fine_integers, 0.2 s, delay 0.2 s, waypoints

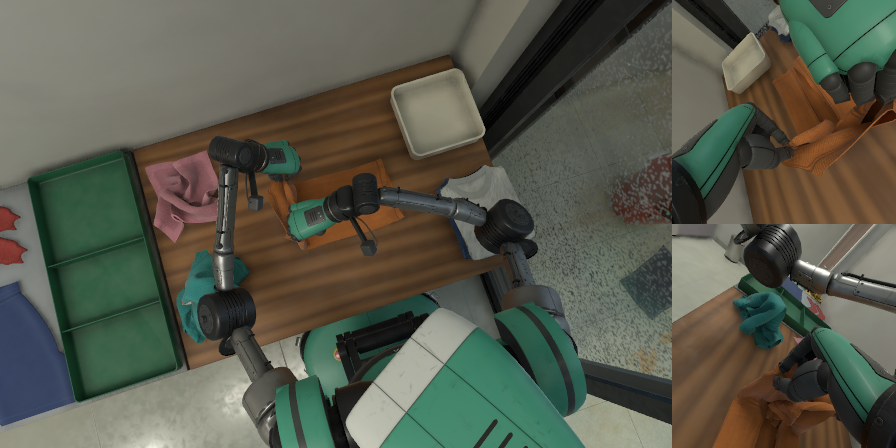R 427 126 146, 0 24 -97, 1 97 24, 0, tips 14 35 124, 17 49 125, 6 45 63, -10 43 56, -22 42 51. L 570 126 145, 0 17 -99, 0 99 17, 0, tips 15 -43 125, 16 -57 126, 6 -45 63, -10 -43 56, -22 -42 51. Base. Camera 268 96 1164, 16 -5 -99, -31 -95 0
42709,12574,14619,-159,-31132,-3806,0,1447,3489,12448,1694,4926,12495,642,4490,6300,-1048,4317,5557,-2198,4171,5064,57006,12639,14539,-48,-31280,-2635,0,1476,-4294,12481,1571,-5738,12626,643,-4497,6270,-999,-4256,5607,-2187,-4171,5112,0,0,0

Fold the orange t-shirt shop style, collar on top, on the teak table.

42435,8490,15044,-168,-30924,-4824,0,1675,5095,11941,2018,3273,11745,643,4498,6300,-1072,4351,5535,-2106,4045,5233,56882,8565,15003,-34,-31380,-2193,72,1666,-5866,11906,1862,-3961,11961,639,-4489,6295,-1004,-4216,5625,-2108,-4073,5172,-30,79,6
